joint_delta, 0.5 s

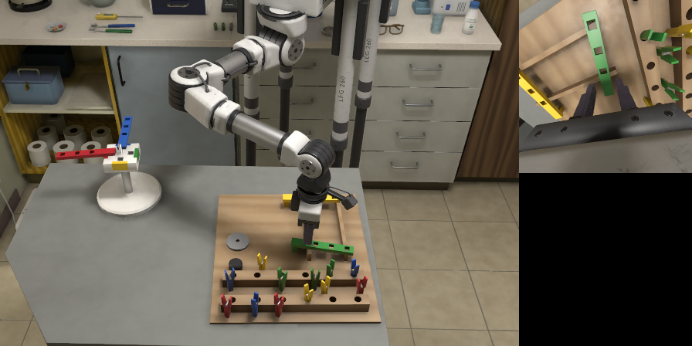R joints 18 95 -94 102 -86 85 -21, 664 271 80, -1 -1 -100, 97 26 -1, 36. Torso joints 676. Base. Camera 1532 569 1030, -69 -34 -64, -44 90 0

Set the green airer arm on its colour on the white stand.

R498489486500486488503500 B500500500
